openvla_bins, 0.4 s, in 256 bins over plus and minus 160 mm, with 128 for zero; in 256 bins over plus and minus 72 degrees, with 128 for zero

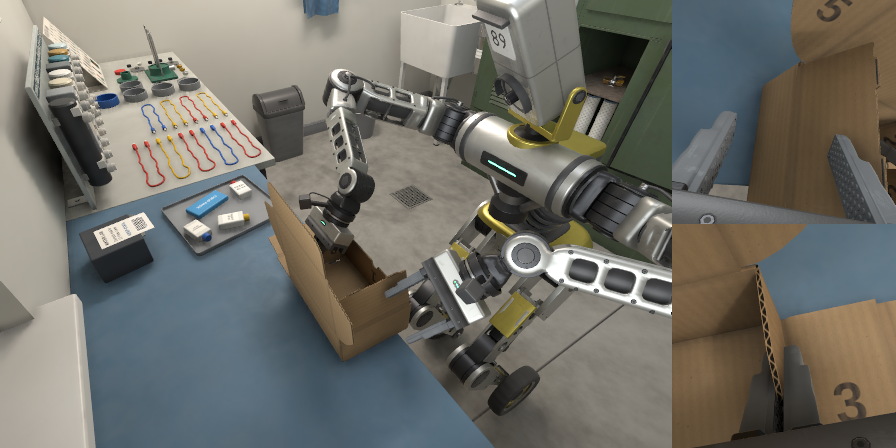R -64 89 831, -51 81 27, -50 -54 68, 3. L 111 148 608, -75 51 41, -38 -85 36, 68. Base. Camera 1428, -2 -77 -64

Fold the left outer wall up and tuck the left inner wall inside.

128 128 128 128 128 128 0 82 136 151 139 123 123 146 128 128 128
